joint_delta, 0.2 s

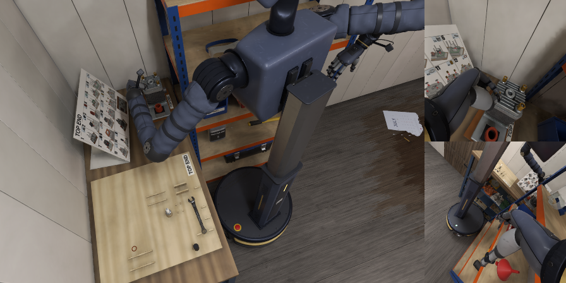R joints 72 143 -118 116 124 -70 -132, 16 -466 243, 0 0 -100, 13 99 0, 96, tips 15 -12 123, 21 106 124, 4 106 125, -13 107 122, -28 104 102. L joints 8 43 -16 91 55 -31 48, 587 295 187, 32 -67 -67, -91 -42 -1, 0, tips 17 -40 122, 17 -55 125, 7 -45 63, -10 -43 56, -23 -42 51. Torso joints 931. Base. Camera -419 559 1135, 47 -30 -83, -59 -81 -4

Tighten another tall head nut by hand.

R500498501500500500503500t500500500i500500500m500500500r500500500 L504500497497503497498500t503467482i507535478m499500499r500501500l501500500 B500500500
